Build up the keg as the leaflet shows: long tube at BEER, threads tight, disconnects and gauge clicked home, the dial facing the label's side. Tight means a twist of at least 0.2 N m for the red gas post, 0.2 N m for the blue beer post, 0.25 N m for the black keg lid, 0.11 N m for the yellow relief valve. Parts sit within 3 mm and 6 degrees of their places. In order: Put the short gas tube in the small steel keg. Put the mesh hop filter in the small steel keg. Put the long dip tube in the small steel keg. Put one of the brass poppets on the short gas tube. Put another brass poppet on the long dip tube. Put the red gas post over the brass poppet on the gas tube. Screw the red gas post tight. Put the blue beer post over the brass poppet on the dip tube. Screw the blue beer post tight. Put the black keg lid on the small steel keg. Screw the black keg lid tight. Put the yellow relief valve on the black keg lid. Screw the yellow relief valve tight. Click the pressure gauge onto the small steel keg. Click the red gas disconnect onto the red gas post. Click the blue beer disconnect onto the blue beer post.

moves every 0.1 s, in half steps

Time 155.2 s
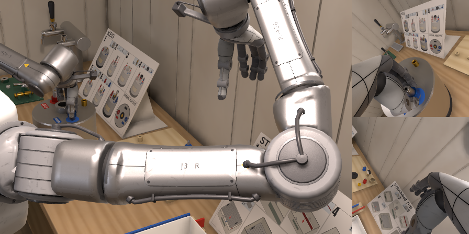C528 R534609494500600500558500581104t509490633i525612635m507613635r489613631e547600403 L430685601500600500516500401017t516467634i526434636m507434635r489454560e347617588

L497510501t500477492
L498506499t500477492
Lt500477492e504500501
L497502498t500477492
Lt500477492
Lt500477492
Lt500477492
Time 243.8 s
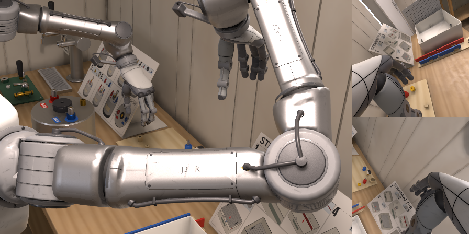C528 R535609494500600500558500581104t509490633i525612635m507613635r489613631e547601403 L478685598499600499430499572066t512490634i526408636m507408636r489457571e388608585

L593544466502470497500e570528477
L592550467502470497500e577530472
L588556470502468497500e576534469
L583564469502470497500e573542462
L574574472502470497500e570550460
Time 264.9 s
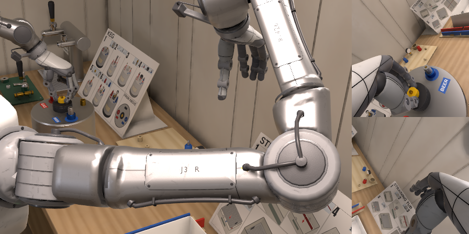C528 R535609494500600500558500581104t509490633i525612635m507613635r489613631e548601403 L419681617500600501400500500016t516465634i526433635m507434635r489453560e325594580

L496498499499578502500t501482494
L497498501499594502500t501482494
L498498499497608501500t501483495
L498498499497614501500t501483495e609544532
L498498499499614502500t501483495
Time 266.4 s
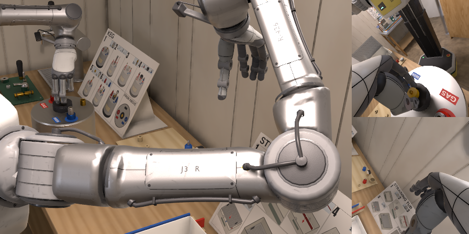C528 R535609494500600500558500581104t509490633i525612635m507613635r489613631e547601403 L420681617500600500487500599019t516468634i526432636m507433635r489453560e356612589

L496498499500446500500t500501500i500499500m500499500e462490496
L496498499500416500500i500499500m500499500
L494498498500394500500t499503500i500496500m500496500
L495498497501384498500t499504500i500495500m500495500r500502505e397470477
L495498497502386497500m500495500
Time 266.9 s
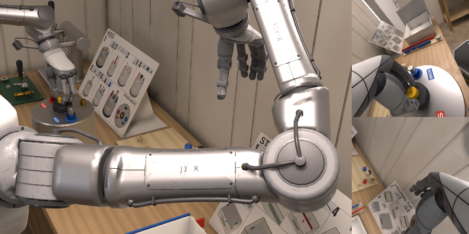C528 R534608494500600500558500581104t509490633i525612635m507613635r489613631e547602403 L419682617498600500417498556028t515471634i526428636m507427635r489455563e337606586

L498496496502392497500m500497500r500501506e426448470
L499498497501400496500m500499500r500501506
L501498496501420496500m500501500r500501505e471448478
L501498496501436496500r500501504
L499496497502444497500e496460488
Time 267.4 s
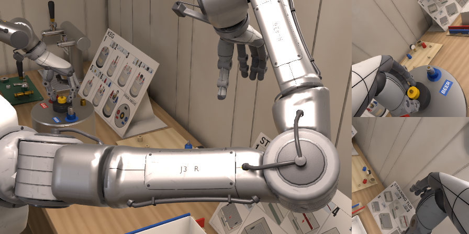C528 R534609494500600500558500581104t509490633i525612635m507613635r489613631e548601403 L419681617499600499401499485030t515472634i526427636m507426635r489456571e324593579

L499498494501444498500
L500498493501440498500
L499500494501434498500
L499500497501432498500
L501498498501420498500e511530512
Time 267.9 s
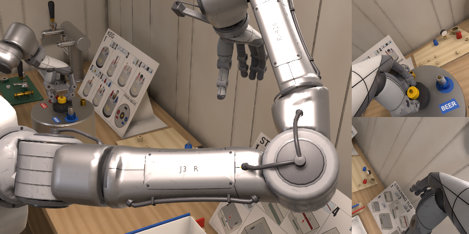C528 R534609494500600500558500581104t509490633i525612635m507613635r489613631e548601404 L419681617499600499421499438030t515472634i526427636m507427635r489456571e320596578

L502498497503402499500
L504498498503388499500e566518530
L503500499502384501500
L501498498502384501500
L501498498501386503500e611508529
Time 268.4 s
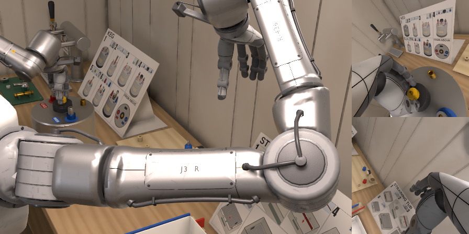C528 R534609494500600500558500581104t509490633i525612635m507613635r489613631e548601404 L420681617502600499517499401030t515472634i526427636m507427635r489456571e335600585

L499498497499386504500
L499498497499386504500e611510517
L499498497499414504500
L499498497499458504500
hold
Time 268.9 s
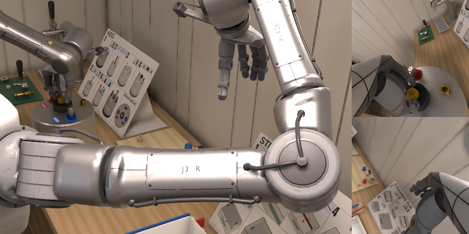C528 R535609494500600500558500581104t509490633i525612635m507613635r489613631e547601403 L420681617501600500576499435030t515472634i526427636m507427635r489456571e355602588

hold
L497498498
hold
Lt500498500i500503500m500502500
L498498499500502500500t501495500i500506500m500505500
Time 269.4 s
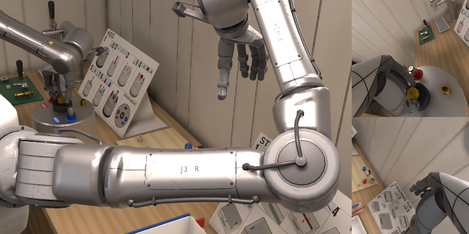C528 R535609494500600500558500581104t509490633i525612635m507613635r489613631e547601403 L420681617500600500576500435028t515471634i526428636m507428635r489456571e356602588

Li500506500m500505500
L497498501500502500500t501496500i500507500m500505500
L498498499500504500500t501496500i499502499m500505500
L498498499500506500500t500501500i499503499m500502500
L498500499500512500500t501493498i499505498m500503498r500500499
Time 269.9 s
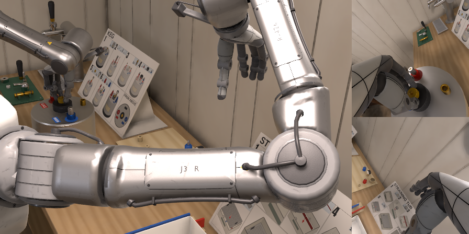C528 R534609494500600500558500581104t509490633i525612635m507613635r489613631e547601403 L420681617500600500574500433019t516468635i526432636m507433636r489456571e355602588

L498500499500530500500t501485495i499510497m499506496r500500497
L498498496501554498500t501486496i499508498m499506497
L497498498501580498500t501487496r500500497e436490491
L497498498500600500500t501488497r500500497
L497498498500610500500t501486496i498508498m500506498r500500497
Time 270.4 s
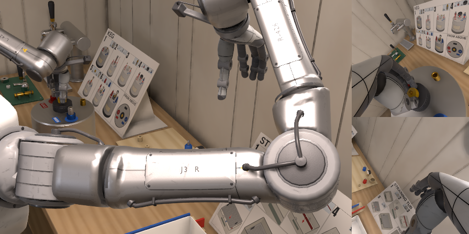C528 R534609494500600500558500581104t509490633i525612635m507613635r489613631e547601403 L420681617499600500518500402016t516466634i526434635m506433635r489456567e343600586

L497498498499614497500t501484495i498509497m500508497r500500497e402496473
L495498497499614497500t501482494i498510497r500499497
L495498497499612497500t501482494r500499497
L494498498499612497500t501482494r500499497e446478473
L494498498497606498500t500483494
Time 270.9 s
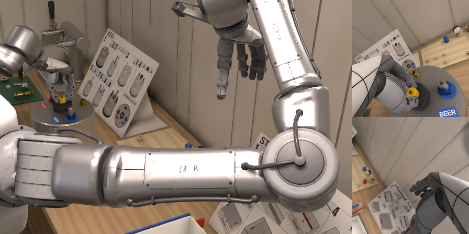C528 R534609494500600500558500581104t509490633i525612635m507613635r489613631e547601403 L420681617498600500433499426015t516465633i526434636m506433635r489455562e322597579

L496498499497584498500t500483494r500499498e510452492
L497498501499562497500t500484494i498511496m500509496
L497498501501550498500t500484494r500499499
L496498502500546500500t500483495e534474506
L496498502500550500500t500483495e517514511
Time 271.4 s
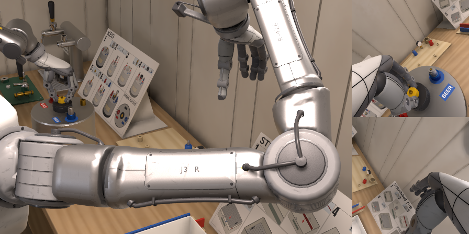C528 R534609494500600500558500581104t509490633i525612635m507613635r489613631e548601403 L419682617500600500403500477015t516465633i526434636m506434635r489454560e326587578

L497498501499560502500t499483495e501560517
L497498501499568502500t499483494
L496498502497576501500t499483494i498510497
L497498501497592501500t499483494
L497498501500606500500t499484495e582556536
